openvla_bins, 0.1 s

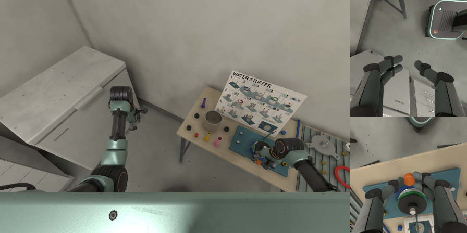R 455 245 762, 1 54 84, -77 -54 35, 17, tips 0 -18 145, 12 16 147, -12 17 146. L -211 40 760, 0 54 84, -1 84 -54, 24, tips 0 21 145, 12 -20 146, -12 -20 147. Base. Head 0 57. Camera 1654, 0 -54 -84

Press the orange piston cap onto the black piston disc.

139 115 123 128 128 128 4 128 129 128 128 128 128 128 127 128 128 128 128 128 128 128 49 128 128 128 128 128 128 128 128 128 128 128 128 128 128
